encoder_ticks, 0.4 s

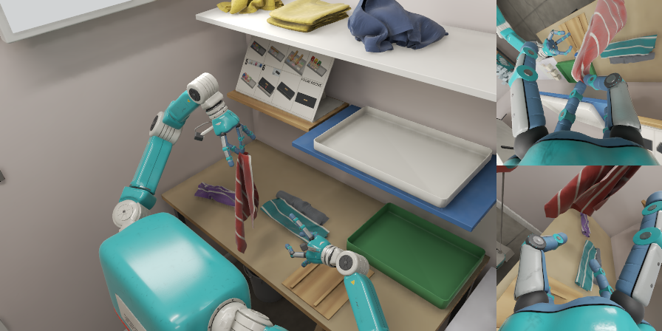R joints 42 66 -26 123 -50 47 -138, 391 -123 206, 0 97 -26, 100 0 0, 50, tips 0 -32 123, 96 0 108, 0 32 123, -93 0 111. L joints 121 51 -43 88 -61 101 -164, 374 69 474, 18 -46 -87, -34 80 -50, 0, tips 0 18 122, 75 0 122, 0 5 122, -75 0 122. Torso joints 304. Base. Camera -256 -722 1153, 51 62 -59, 73 -68 -8
2524,2802,1756,3444,1480,2582,473,50,0,-32,123,96,0,108,0,32,123,-93,0,111,3421,2625,1560,3045,1350,3198,178,0,0,18,122,75,0,122,0,5,122,-75,0,122,304,0,0,2048

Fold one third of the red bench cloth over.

2524,2802,1756,3444,1480,2582,473,51,0,-32,123,96,0,109,0,32,123,-96,0,109,3421,2625,1560,3045,1350,3198,178,0,0,3,114,75,0,122,0,25,107,-76,0,122,304,0,0,2048
